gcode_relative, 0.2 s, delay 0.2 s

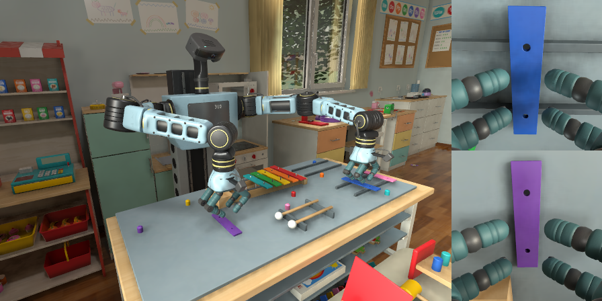R 539 -178 40, 0 0 -100, 0 -100 0, 25, tips 19 -20 109, 19 20 109, -19 21 109, -19 -20 109. L 601 341 27, 0 0 -100, 1 -100 0, 24, tips 19 20 109, 19 -20 109, -19 -20 109, -19 20 109. Base. Camera 1058 -470 390, -83 48 -27, 51 86 -4

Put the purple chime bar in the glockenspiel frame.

T1 G91 G1 X0.0 Y0.0 Z0.0 A0.0 B0.0 C0.0 S24.4
T2 G91 G1 X-0.4 Y-0.1 Z-1.5 A0.0 B0.0 C0.0 S24.3
